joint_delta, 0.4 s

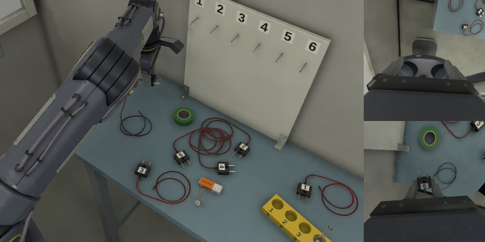R joints 1 57 19 58 -39 71 96, 638 -153 123, 7 0 -100, -95 -30 -6, 34. L joints -49 12 1 88 -13 95 51, 306 21 394, 0 0 -100, 0 -100 0, 110. Torso joints 510. Camera 8 -596 853, 57 30 -77, 51 -86 4

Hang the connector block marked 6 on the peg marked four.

R519392523621438393441466
